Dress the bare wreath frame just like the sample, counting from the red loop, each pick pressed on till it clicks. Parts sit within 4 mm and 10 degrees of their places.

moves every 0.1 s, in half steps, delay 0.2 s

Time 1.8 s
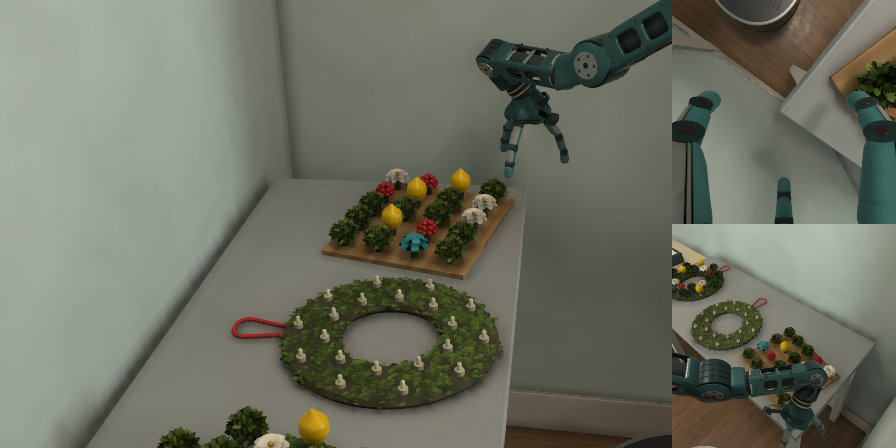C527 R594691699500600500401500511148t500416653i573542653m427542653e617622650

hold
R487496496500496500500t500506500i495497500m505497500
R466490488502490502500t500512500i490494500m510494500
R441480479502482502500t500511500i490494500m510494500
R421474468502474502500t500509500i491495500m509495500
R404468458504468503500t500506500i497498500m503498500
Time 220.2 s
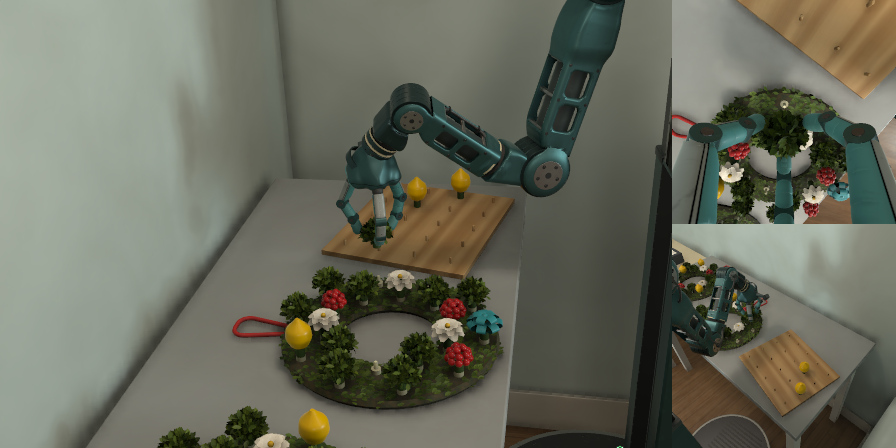C527 R507675594500600500593500462050t500467652i529517652m471517652e578651599

R500558502i467484483m534483482
R500554502i467484483m534484482
R502542500i467484483m534484482
R500530500i467484483m534484482
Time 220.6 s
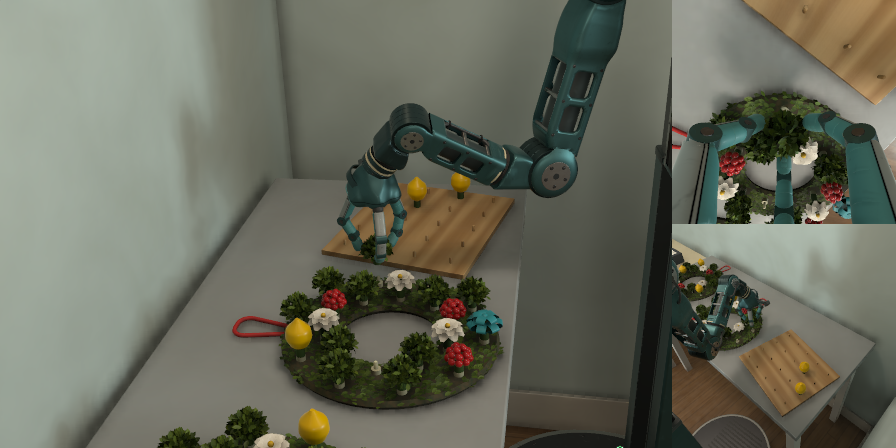C527 R507687595500600500593500462050t500467652i529517652m471517652e583653600

R500522500i467484483m534484482
R500516500i467484483m534484482
Ri467484483m534484482
Ri467484483m534484482
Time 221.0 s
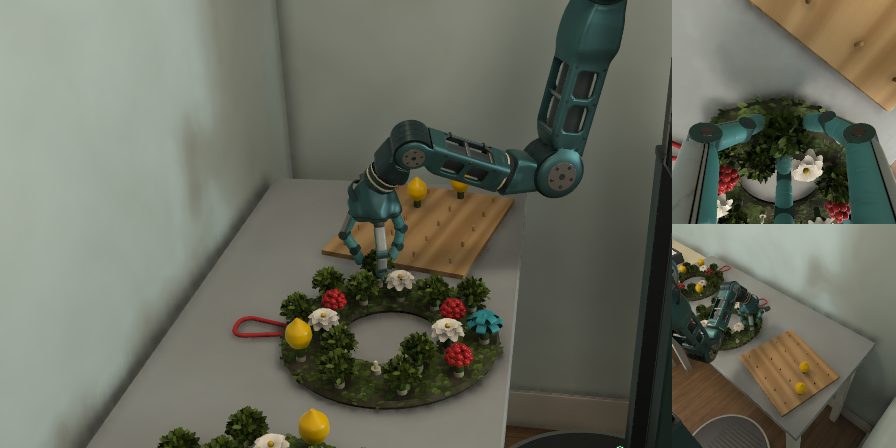C527 R507691595500600500593500462050t500467652i529517652m471517652e585653601

Ri467484483m534484482
Ri467484483m534484482
R500504500i467484483m534484482
R500514500i466484483m534484482
R500520500i466484483m534484482
R500518500i466484483m534484482
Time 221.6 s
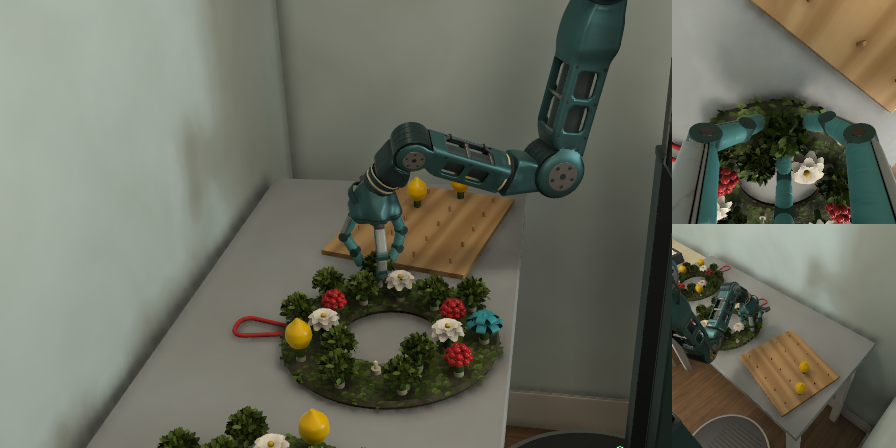C527 R506692594500600500593500462050t500467652i529517652m471517652e585653601

R500518500i467484483m534485483
Ri467485483m534485483
R500514500i467485483m534485483
R500506500
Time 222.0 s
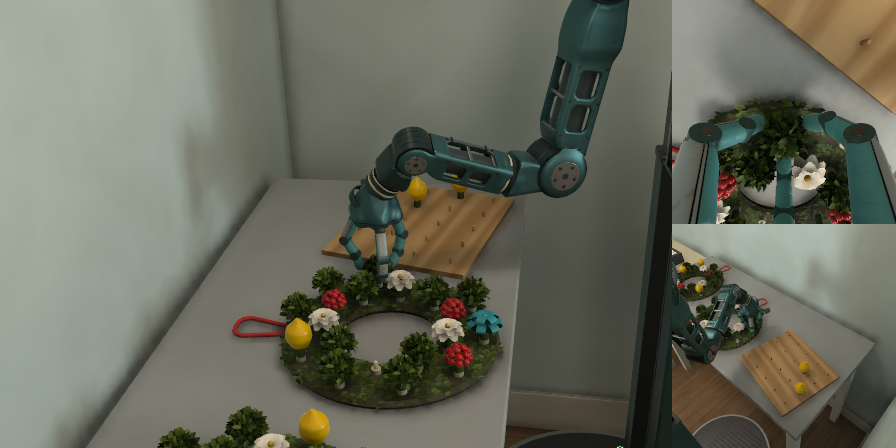C527 R507694594499600500593501462050t500468652i529517652m471517652e586653601

R500500500
R500496500
R500494500
hold
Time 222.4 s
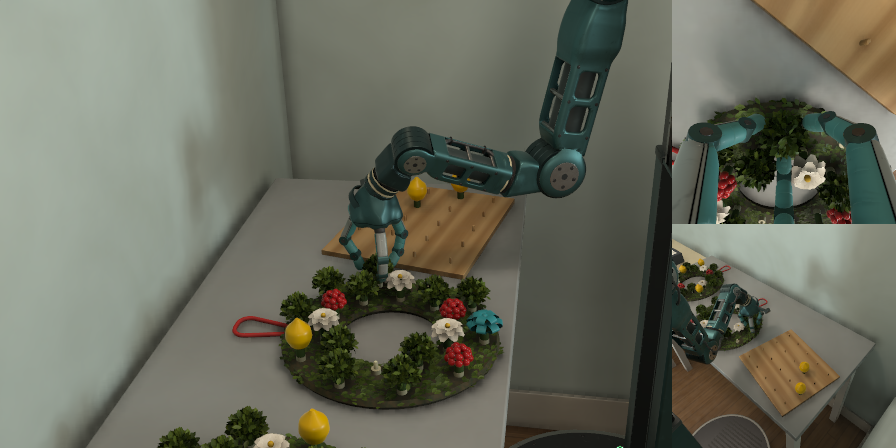C527 R507694594499600500593500462050t500467652i529517652m471517652e586653601

hold
R500496500t500513495i483490493m517490493
R500498500t500499500i499500500m501500500
Ri501500500m499500500
Rt500499500i501501500m499501500
R500484502t500499500i501501500m499501500
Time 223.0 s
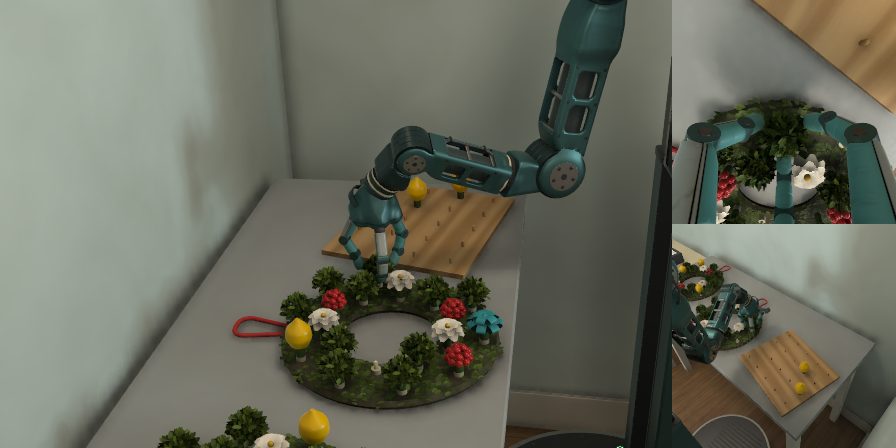C527 R507693594500600500593500462053t500466652i530517652m470517652e586653601

R501466504t500498500i501501500m499501500
R504452518500504500500t500497500i502501500m498501500
R511452537500510498500i502501500
R520462564500516498500t500498500i502501500m498501500
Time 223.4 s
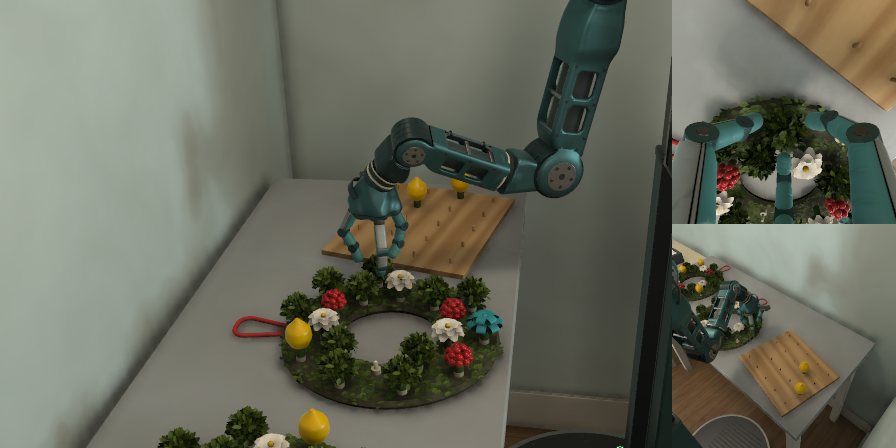C527 R507689595499600500592501462057t500464652i532518652m468518653e585653601

R527476587502520500500
R531490601502524500500
R531496603500526500500
R531500603500526498500
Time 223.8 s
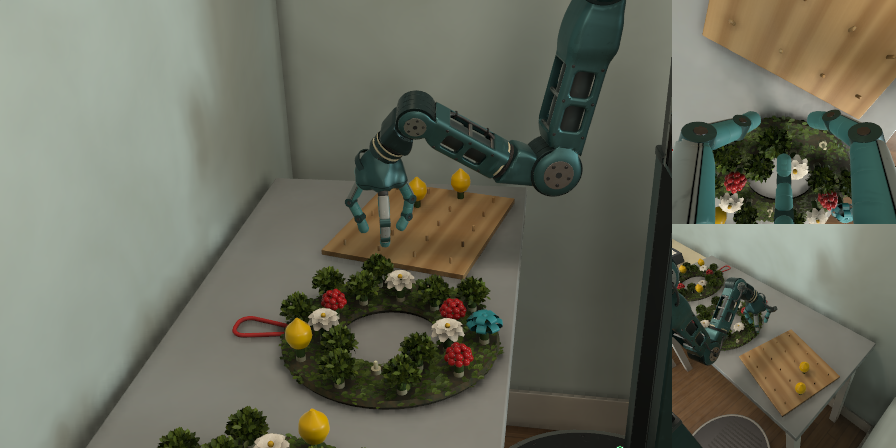C527 R511682610500600500587500451061t500461652i533519652m466520653e585653603

R529500603502524500500
R529500601502524500500
R529500603502526500500
R531500603502526500500
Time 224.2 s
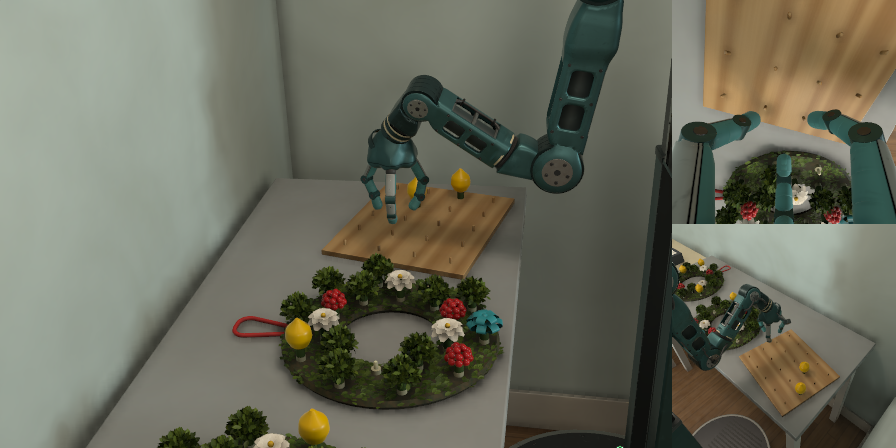C527 R518681631500600499577500436062t500461652i534519652m466520653e588654606

R531500603502526500500
R529502603502524500500
R529502601500524500500
R528504595502522500500
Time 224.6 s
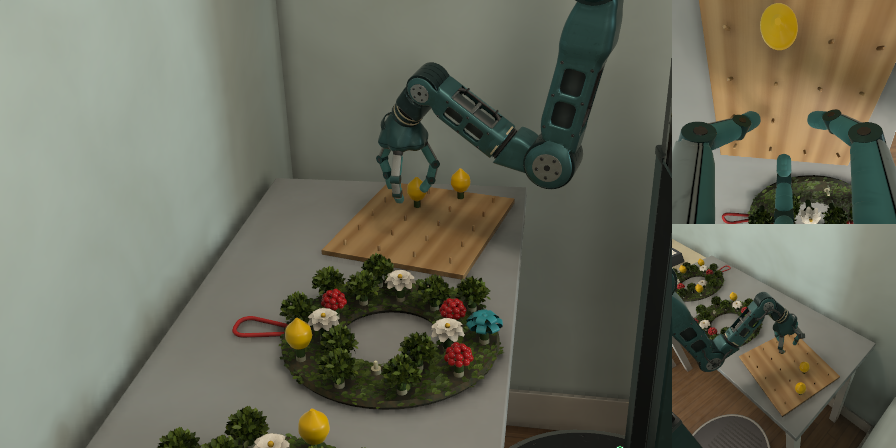C527 R524681653500600500563500422062t500461652i534519652m466520653e588653610

R525506585502520498500
R521508568502518498500
R515508551502514500500
R508506527
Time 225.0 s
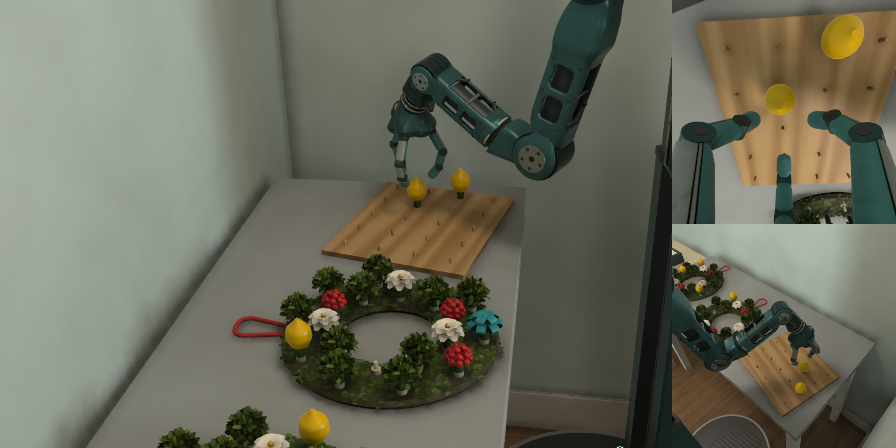C527 R530683672500600499550499414062t500461652i534519652m466520653e585652617

hold
R500500500500500500500
hold
R500502498
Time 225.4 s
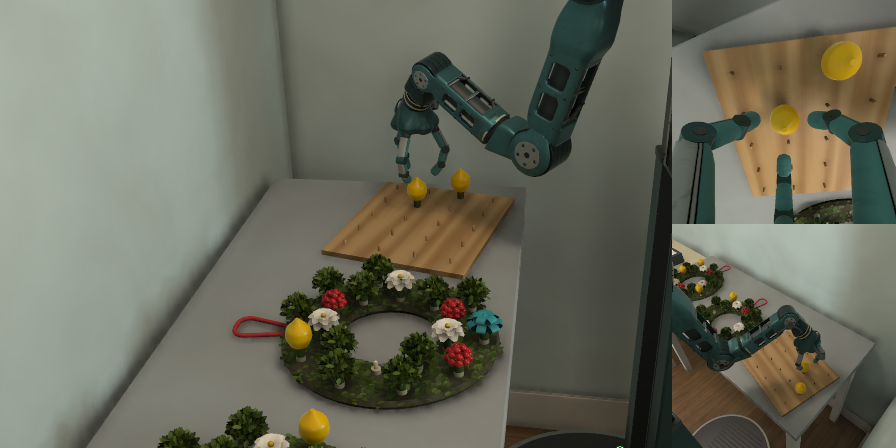C527 R531684677500600500546500411062t500461652i534519652m466520653e584651620

R500514500
R502528500
R502536500
R502540498
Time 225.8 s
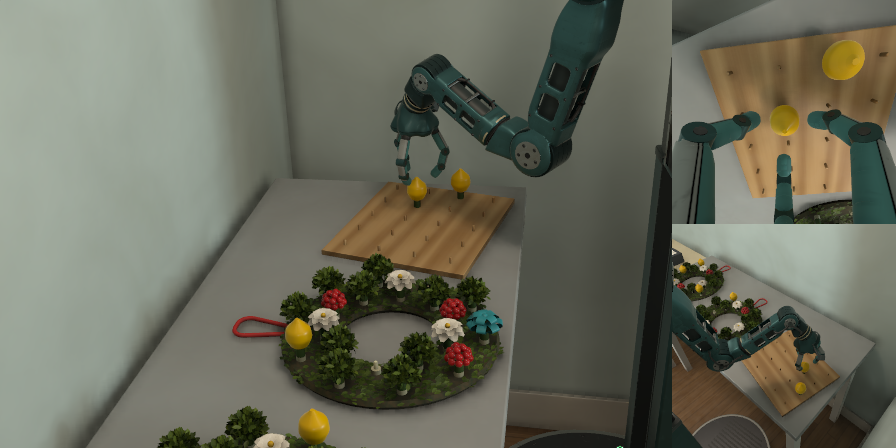C527 R531686677500600500546500411062t500461652i534519652m466520653e584651620

R500534498
R500522498
R500510500
R500504500
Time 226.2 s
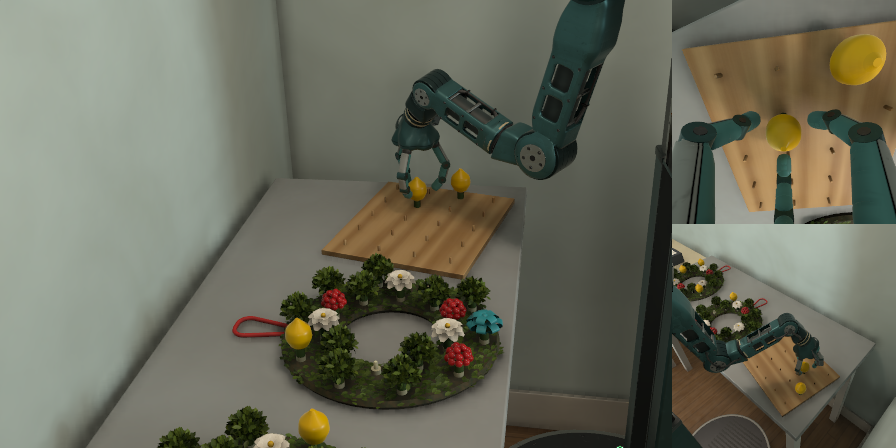C527 R531693677500600500546500411062t500461652i534519652m466520653e586652618

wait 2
Rt500503500i498499500m503498500
Rt500505500i496498500m505497500
Rt500505500
Rt500505500i496498500m505497500
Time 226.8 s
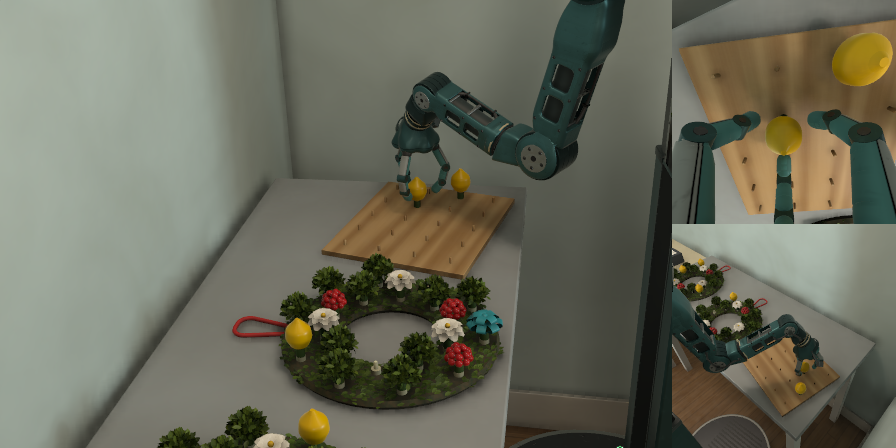C527 R531694677500600500546500411061t500462652i533519652m466519653e586652617

Rt500505500i496498500m505497500
Rt500505500i496498500m505497500
Rt500505500i496498500m505497500
Rt500505500i496498500m505497500
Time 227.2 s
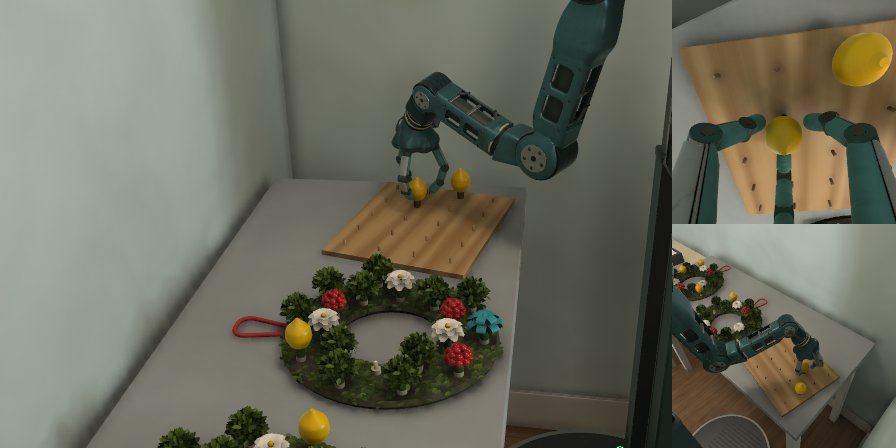C527 R531694677500600500546500411048t500469652i529517652m473516653e586652617

Rt500505500i496498500m505497500
Rt500499500i496498500m500500499
Rt500508497i491495496m511494495
Rt500517493i481489491m521488489
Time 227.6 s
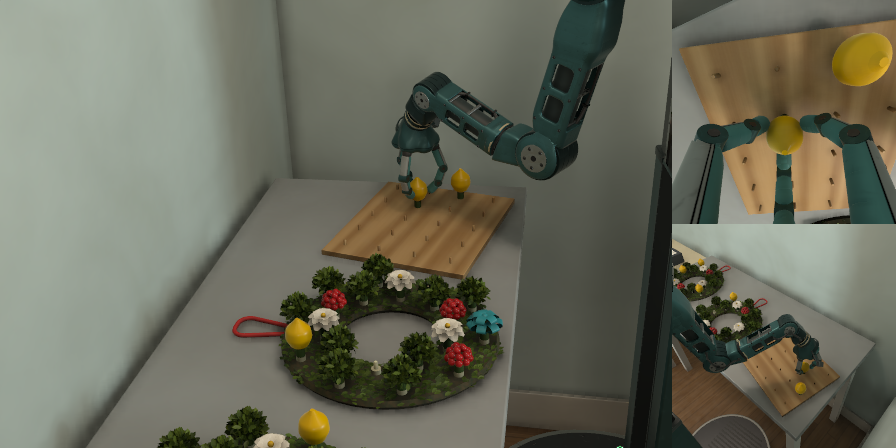C527 R531694677500600500546500411040t500473653i525515653m476514653e586652617

Ri481489490m521488489
Ri482490491m520488490
R500498500
R500486500m519489491
R500472500
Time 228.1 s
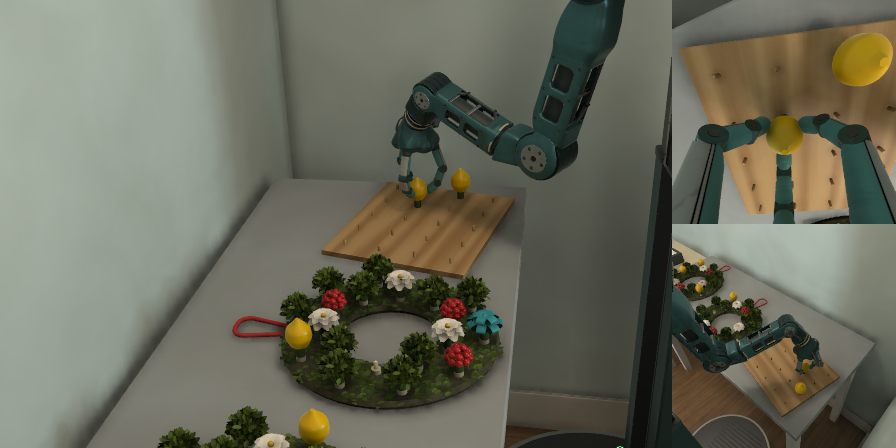C527 R531694677500600500546500411036t500474652i523514652m478513652e586652617

R497456494500498500500
R494446485500494500500
R485440462500488500500
R476442437500480500500
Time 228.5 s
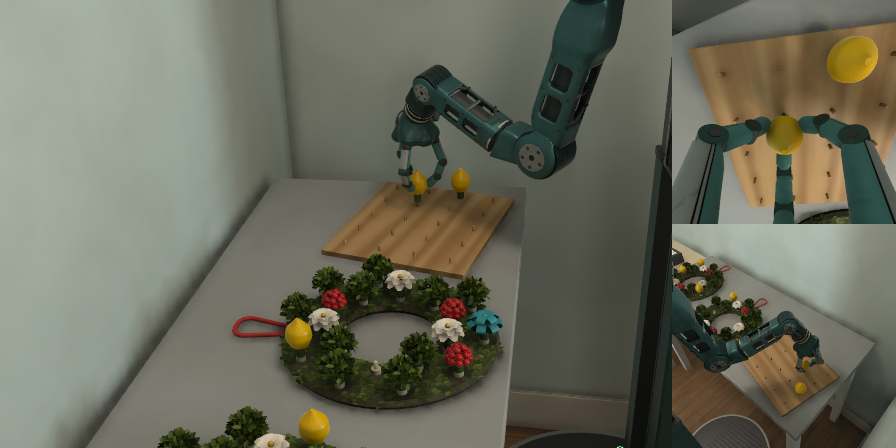C527 R531689676500600500547500412036t500474652i524514652m478513652e585652618

R471454413500472500500t500516493i481489491m520488490
R473470397500466498500t500519492i478487489m523486488
R476486390498464498500t500521491i476486487m525485486
R480494390498464500500t500521490i475485486m526484485
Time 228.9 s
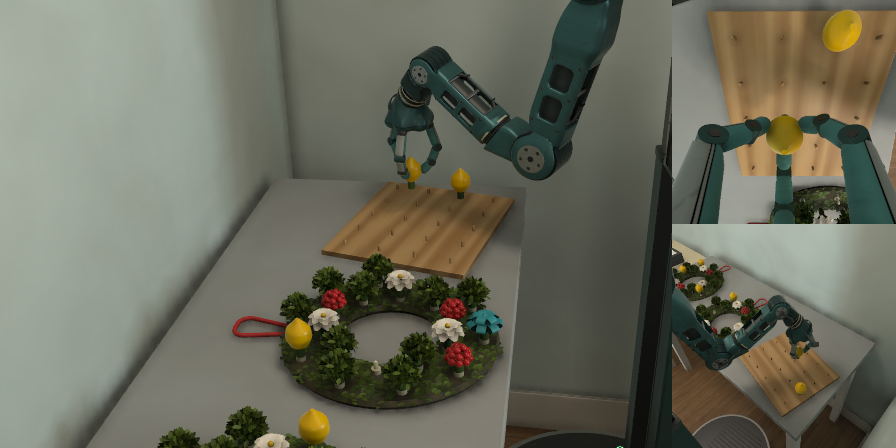C527 R527677665499600501558501419036t500474652i523514652m478513652e584652616

R485498387498464500500
R491500386498464500500t500521490
R498502387498464500500
R502500387498462500500
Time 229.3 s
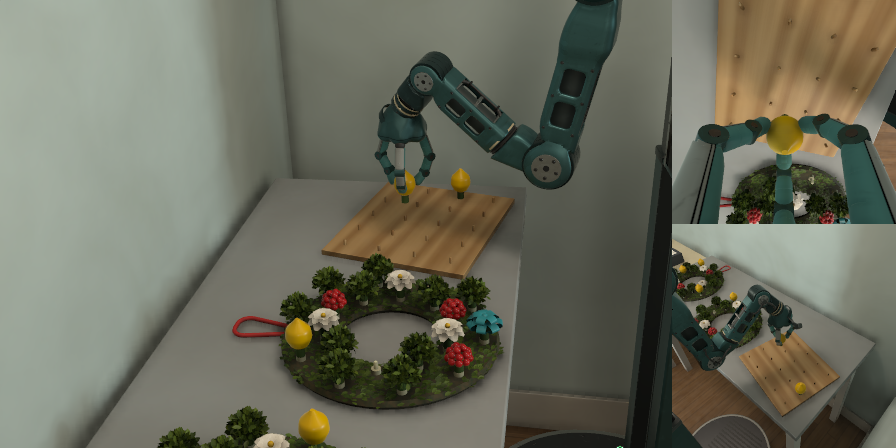C527 R522675641500600501577500437036t500475652i523514652m478513652e588653609

R508500388498462500500
R514500389498462500500
R520502393498462500500
R523502398498464500500
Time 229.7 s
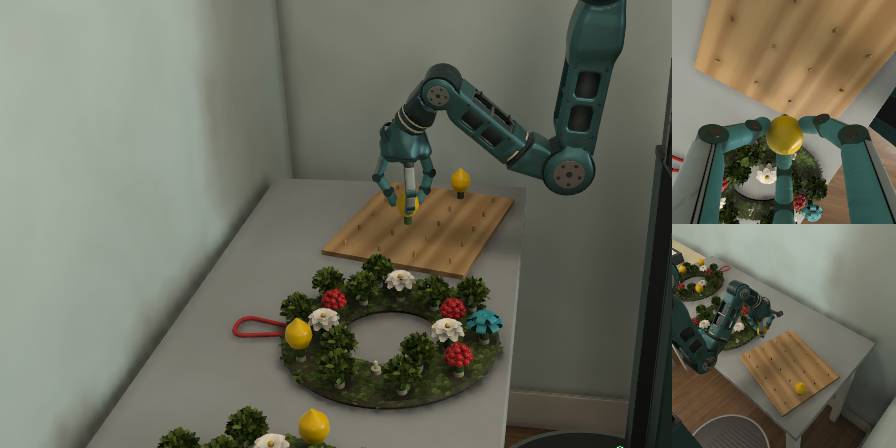C527 R523675618500600501592500460036t500475652i523514652m478513652e593654605

R523500414498468498500
R521500431498474498500
R516500450498480500500
R512500464498486500500t500515494i481489491m519488491
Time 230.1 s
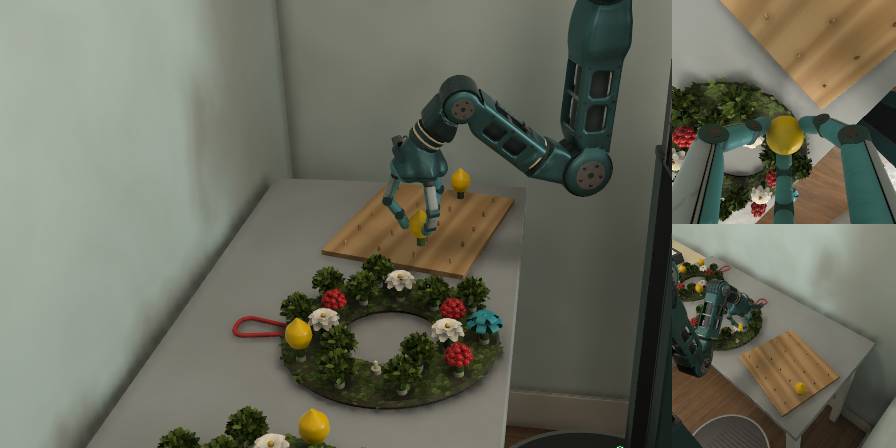C527 R527675597500600501599500485036t500475652i523514652m478513652e598654604

R508500481498492500500i482489491m518489491
Rm518489491
Rm519489491
R500500500
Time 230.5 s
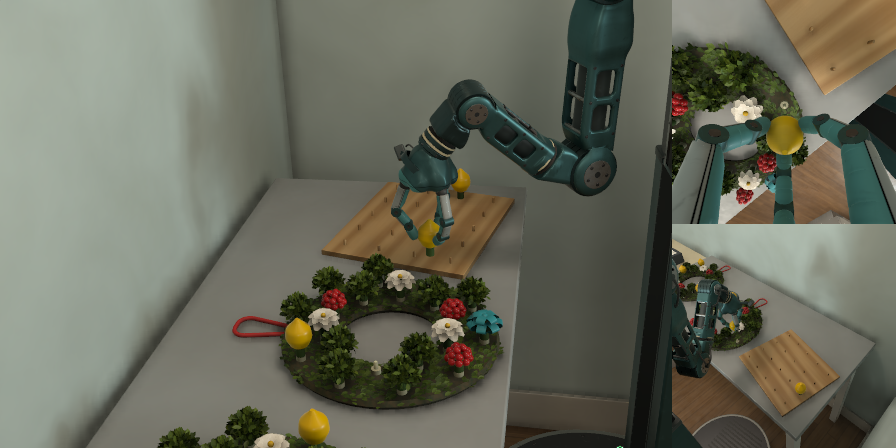C527 R530675589500600500600500496036t500474652i524514652m478513652e600654604

R500504500
R500518500
R502534500
R502542498
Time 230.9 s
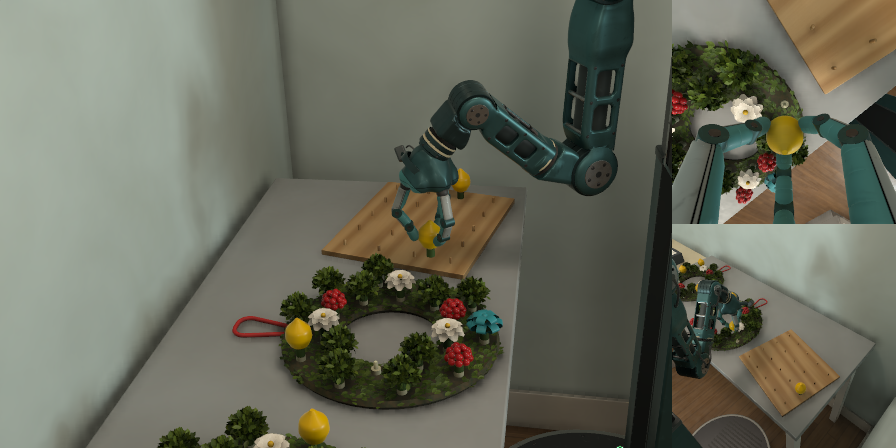C527 R530676588500600500600500496036t500474652i524514652m478513652e600654604

R500542498
R500538500
R500532500
R500526500
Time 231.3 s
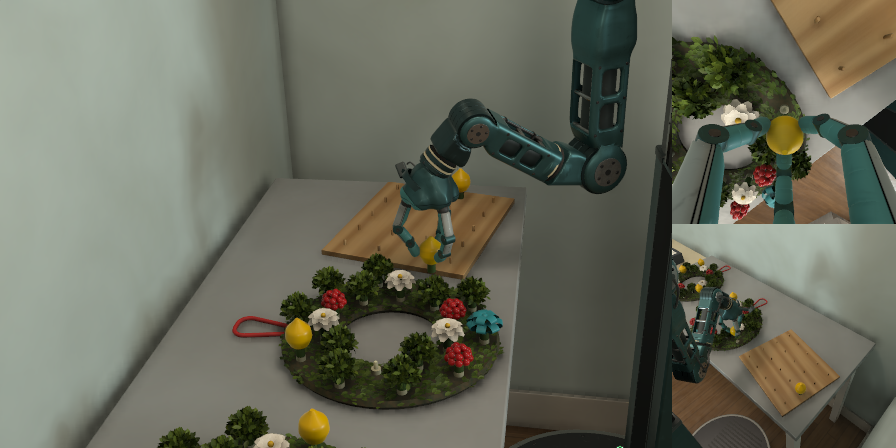C527 R530684588500600500600500496036t500474652i524514652m478513652e605654605

R500520500
hold
R500504500
hold
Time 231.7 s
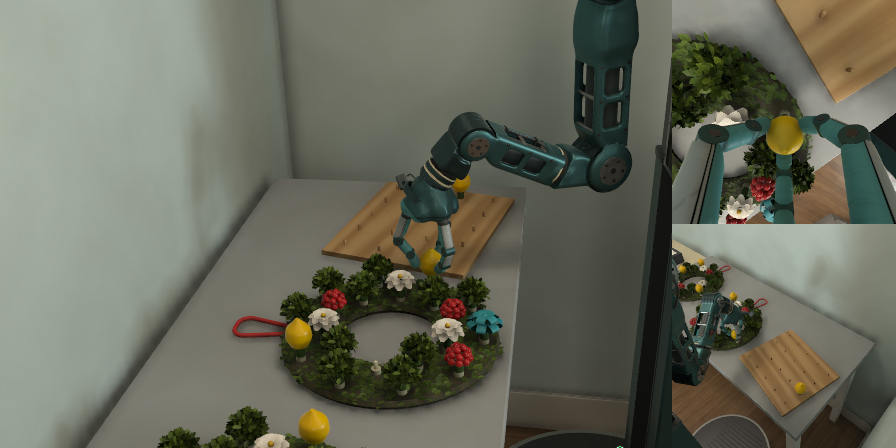C527 R530689588500600500600500496036t500474652i524514652m478513652e607654606

R500500500
R500500500
R500508500
R500516500
R500520500
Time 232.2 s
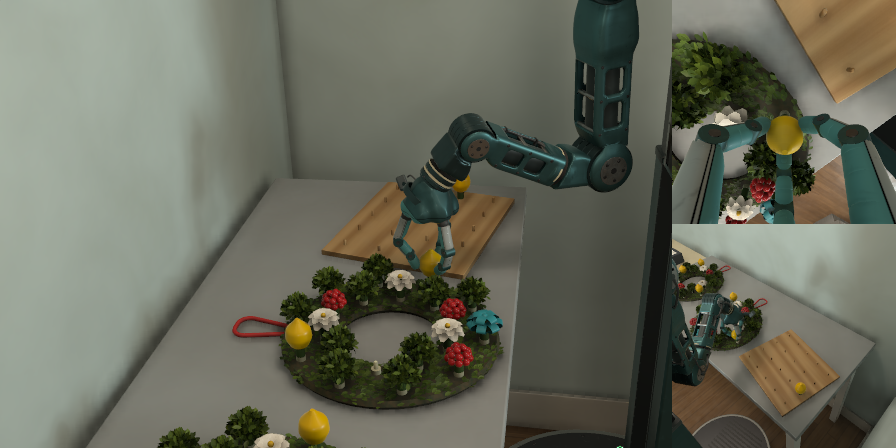C527 R530689588500600500600500496036t500474652i524514652m478513652e607654606

R502520500t500516493i480489490m520488490
Rt500518492i478487489m522486489
R500518500t500520491i476486487m526485486
R500512500t500521490i475485486m527485484
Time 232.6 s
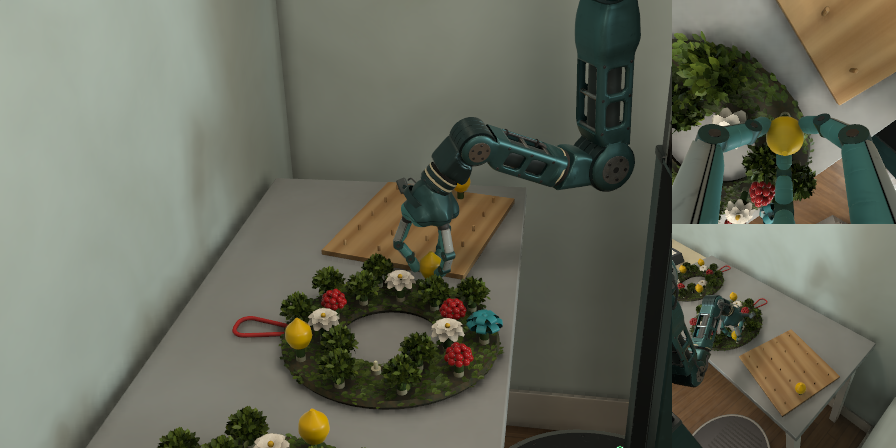C527 R530691588498600499600502496036t500474652i524514651m478513652e608654606

R500506500m527485485
R500500500
R500496500
hold
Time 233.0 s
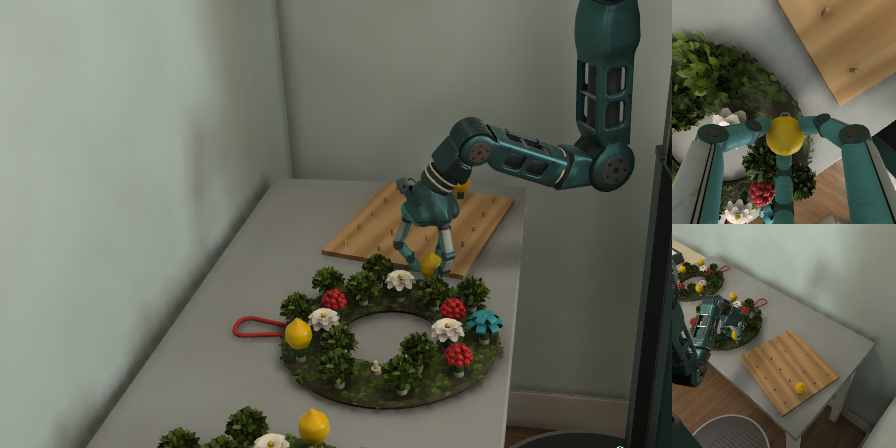C527 R530691588499600500600501496036t500475652i523514651m478513652e608654606

Rt500515494i481489491m520488490
Rt500517493i480488490m522487489
Rt500519492i477487488m524486487
Rt500515494i481489491m520489490
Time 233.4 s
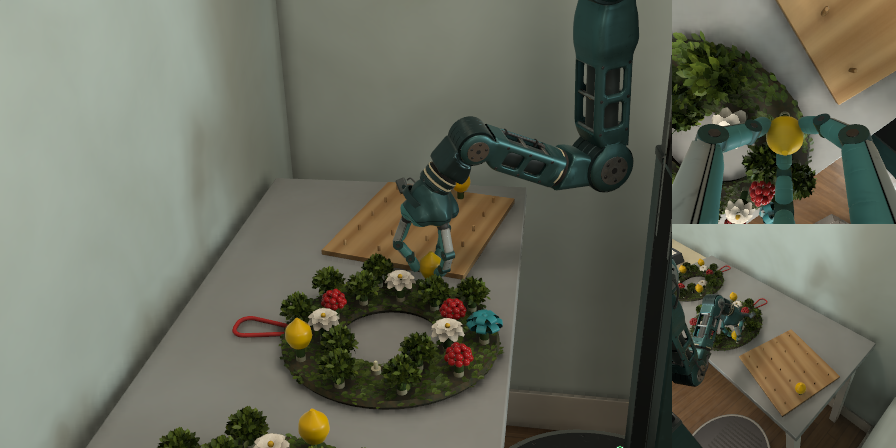C527 R530691588500600500600500496036t500474652i524514652m478513652e608654606

Rt500505498i493496497m507496497
R500500500t500499500i501500500m499500500
R500502500t500499500i501501500m499501500
R500498500t500498500i501501500m499501500
R500484500t500498500i501501500m498501500
R501466504t500496500i503502500m497502500
R501450522500508500500i502501500m496502500
R502448544500518500500
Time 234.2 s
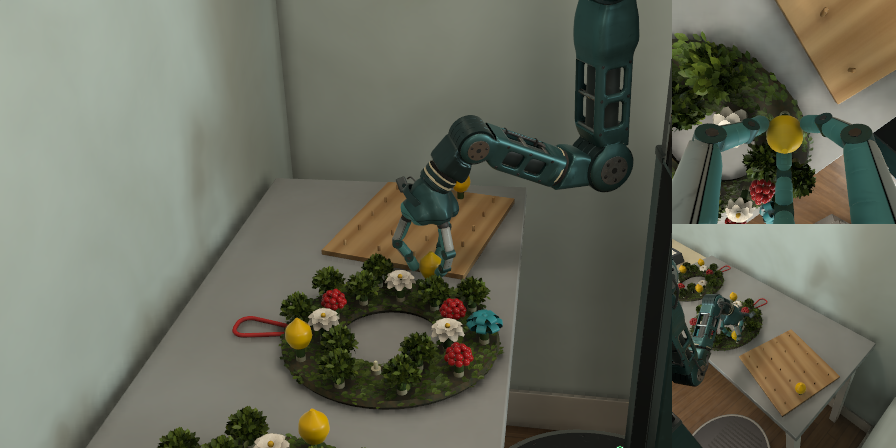C527 R530689588500600500600500496042t500471652i526515652m476514652e607654606

R505464570502528500500t500499500
R508484592502536498500t500499500
R511496603500540498500
R512500605500540500500i501500500
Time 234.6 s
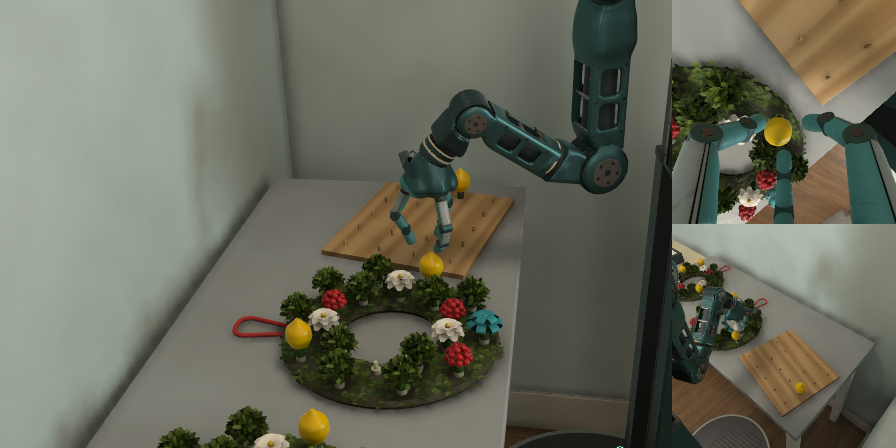C527 R531680596499600500599501484048t500468652i528516652m472516653e605654605

R516500605502540500500
R518500607502540500500
R520500606502540500500
R522500606502540500500
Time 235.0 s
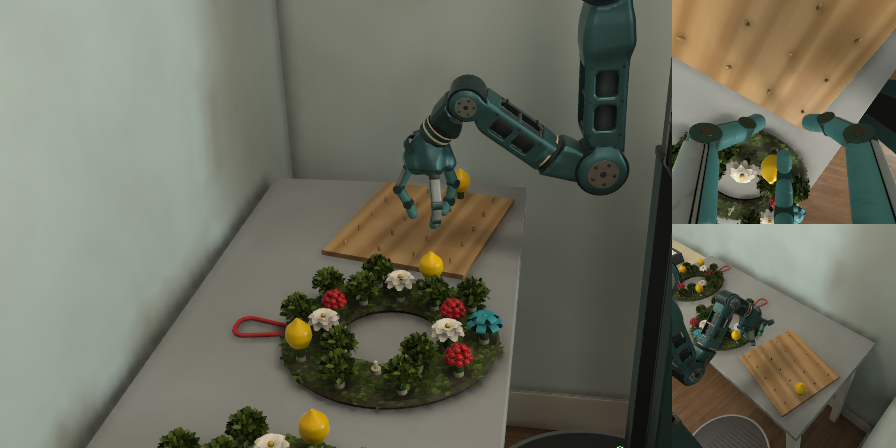C527 R533680618500600499590500457049t500467652i528516652m472516653e606654603

R526502608502540500500
R528502607502540500500
R532500607502540500500
R534500607502540500500
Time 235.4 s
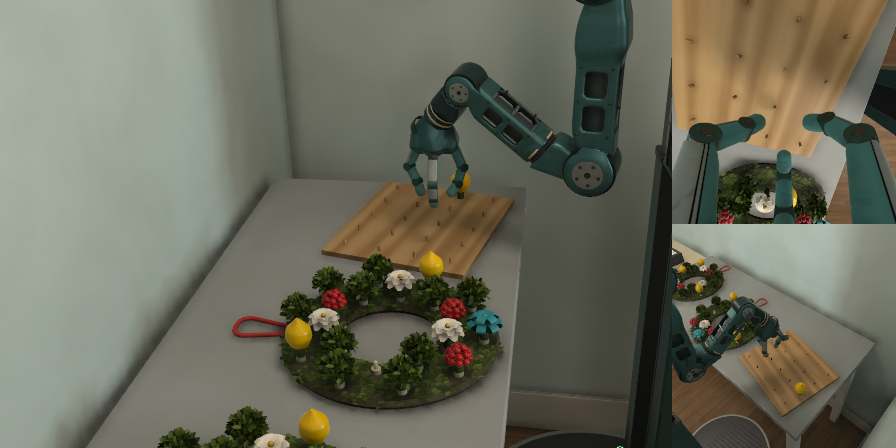C527 R538680640500600499574500433049t500467652i528516652m472516653e603654603

R538504604502540498500
R540506604502540498500
R541510598502538500500
R542514589502534500500
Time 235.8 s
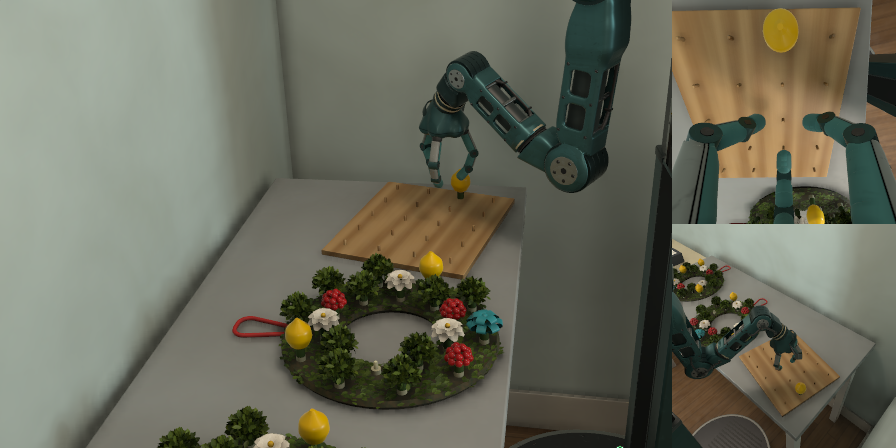C527 R546680662500600499552499414049t500467652i528516652m472516653e597654608

R535516572502528500500
R527514553502522500500
R513508526502512498500
R505502507
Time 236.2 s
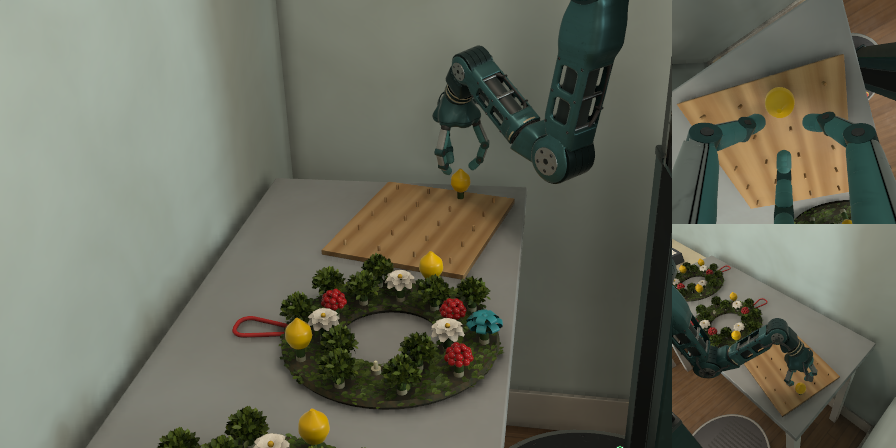C527 R554683681499600499529499404049t500467652i528516652m472516653e593653615

R500500500502500500500
hold
hold
R500514500
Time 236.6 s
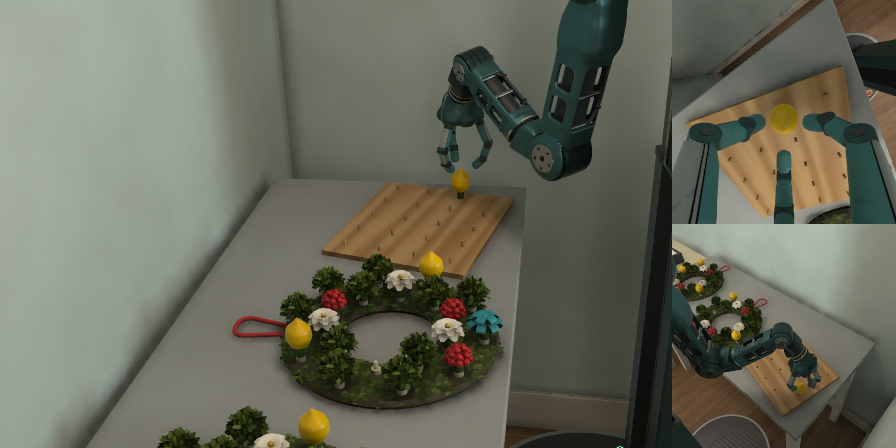C527 R556684684500600500524500403049t500467652i528516652m472516653e593653617

R500528500
R500538500
R500540500
R500534500
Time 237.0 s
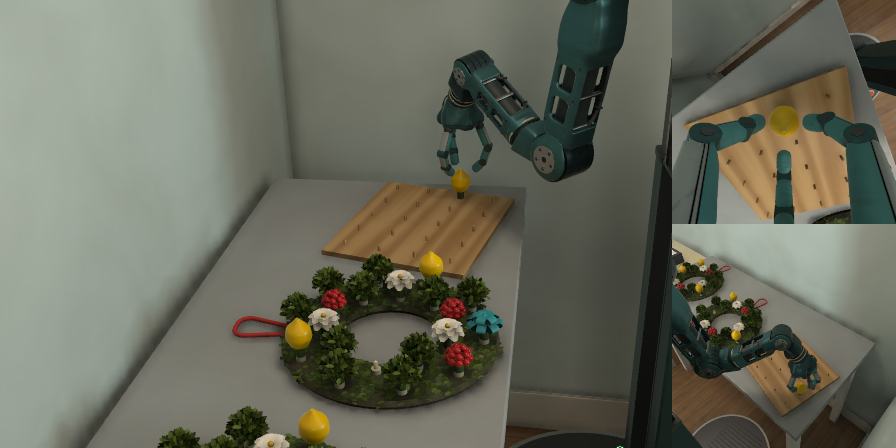C527 R556686684500600500524500403049t500467652i528516652m472516653e593653616

R500524500
hold
hold
hold
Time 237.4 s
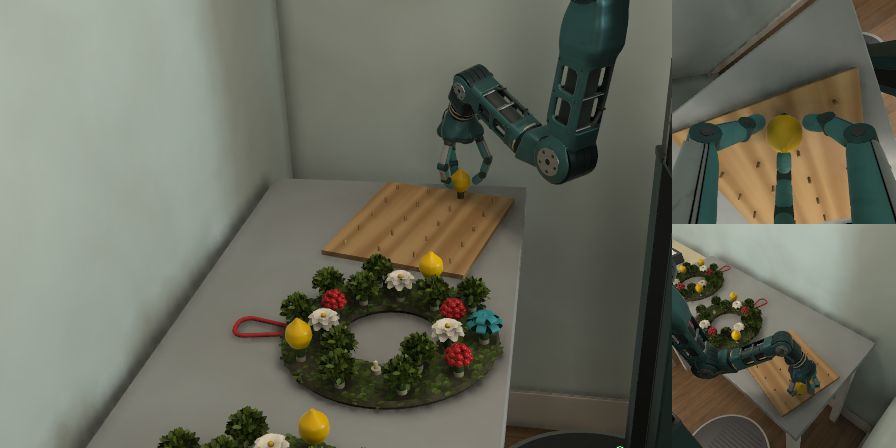C527 R556693684500600500524500403049t500467652i528516652m472516653e594654614

hold
hold
R500500498
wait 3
Rt500505500i496498500m504497500
hold
Rt500505500m504497500
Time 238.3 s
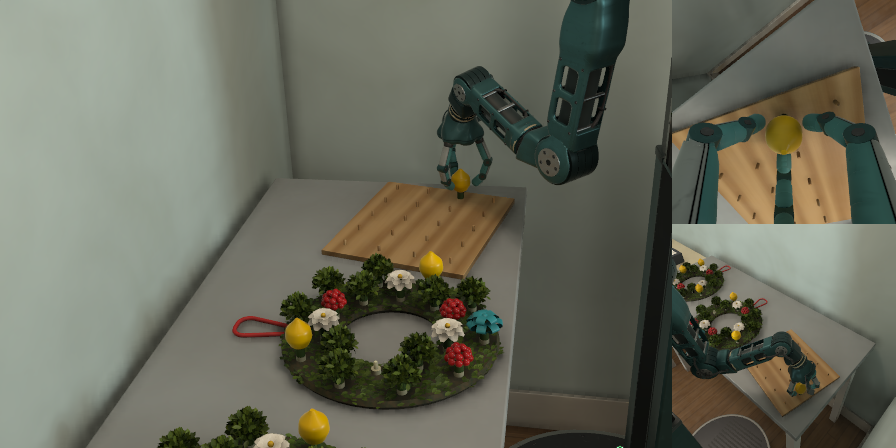C527 R556694684500600500524500403049t500467652i528516652m472516653e595654614

Rt500505500i496498500m505497500
Rt500502500
Rt500504498i495497498m506496497
Rt500512495i484491493m516491492
Rt500520491i475486487m525486486
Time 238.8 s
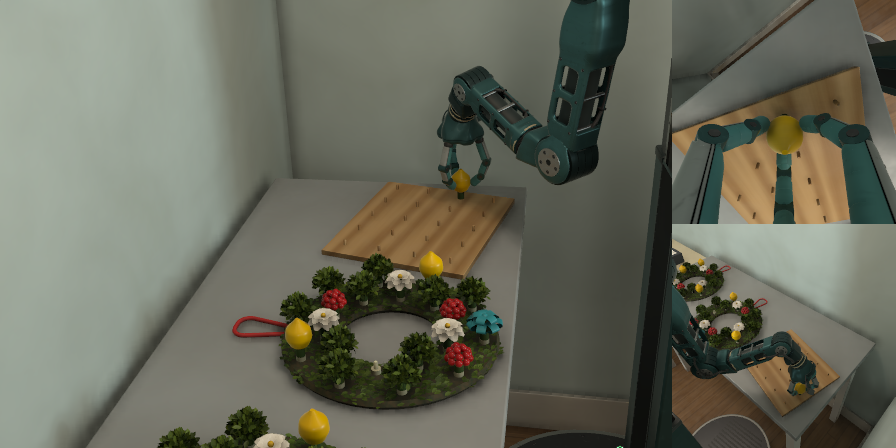C527 R556694684500600500524500403039t500473653i525514653m476514653e595654614

Rt500521490i474485485m526485485
hold
R500492500t500520491
R500480500
R498464498
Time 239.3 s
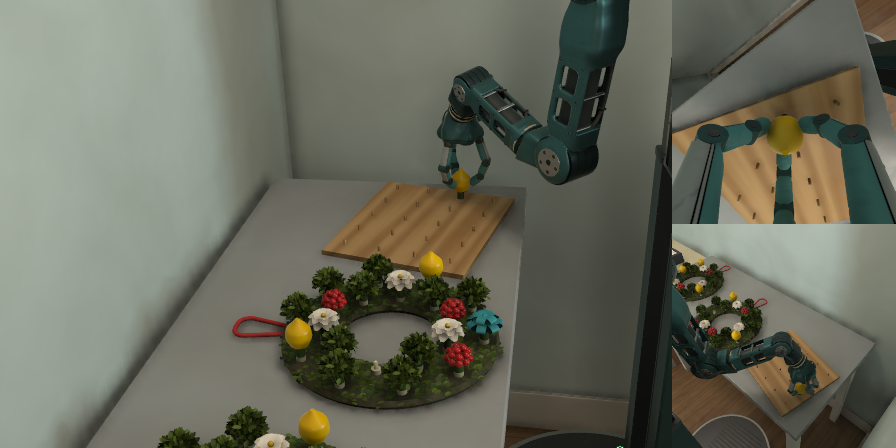C527 R556694684500600500524500403036t500475652i523513652m478513652e595654614

R497450492
R490440473500496500500
R481436446500490500500
R474446421500484498500
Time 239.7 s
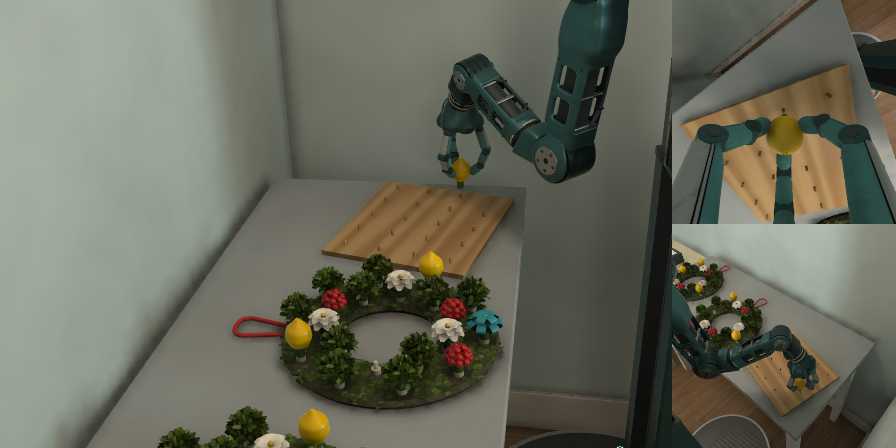C527 R555685683500600500524500403036t500475652i523513652m478513652e594653615

R468464405500480498500
R464480396498480500500
R464492390498480500500
R464498390498480500500
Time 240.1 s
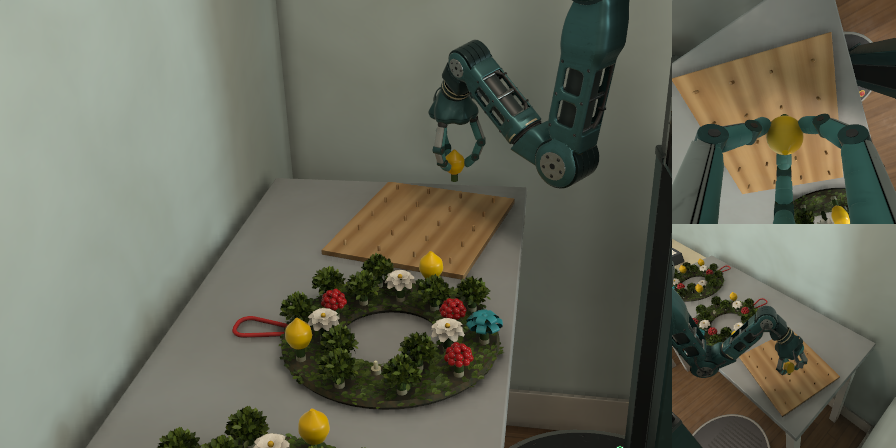C527 R549675666500600501536501407036t500475652i523513652m478513652e594654611

R464502392498478500500
R462502392498478500500
R462502390498478500500
R462500390498480500500
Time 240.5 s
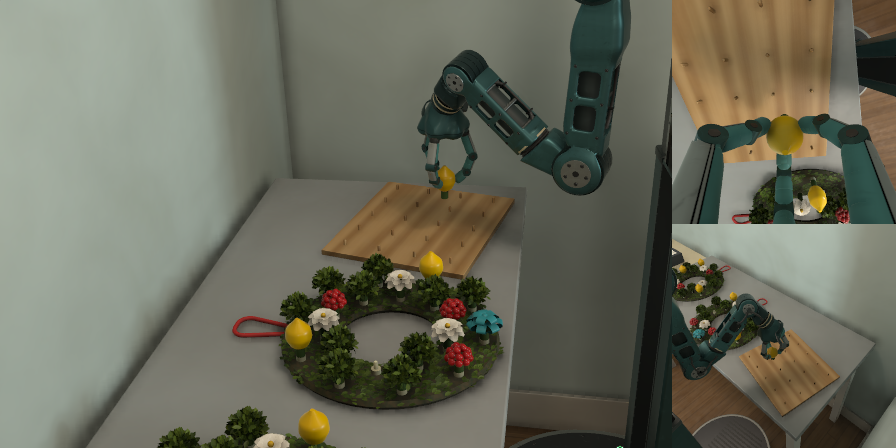C527 R542675643500600501549501413036t500475652i523513652m478513652e599654605

R462500390498480500500
R462502392498478500500
R462502392498478500500
R462500390498480500500
